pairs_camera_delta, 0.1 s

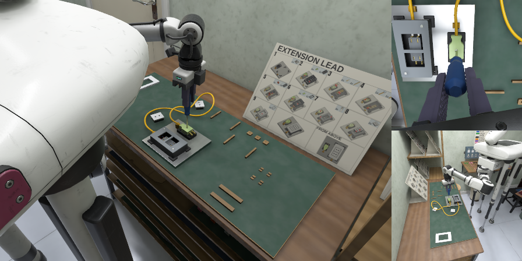R -23 -95 832, -6 75 66, 52 -54 66, 22. Base. Camera 636, 2 -76 -65

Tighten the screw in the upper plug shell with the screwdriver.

position x=-1 y=+6 z=+4 rotation rx=-1.4 ry=+23.3 rz=+20.4 grip=-9 | base forward=+0 left=+0 turn_left=+0.0
